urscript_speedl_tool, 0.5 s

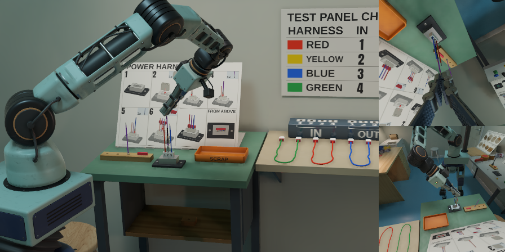R -93 518 1849, -56 74 37, -57 -1 -82, 2. Base. Camera 699, -1 30 95, 100 5 0

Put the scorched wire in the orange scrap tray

speedl(in_tool([0.002, -0.071, -0.019, 0.07, -0.11, 0.58]), a=5)
rq_move(254)
set_base([0.000, 0.000, 0.000])
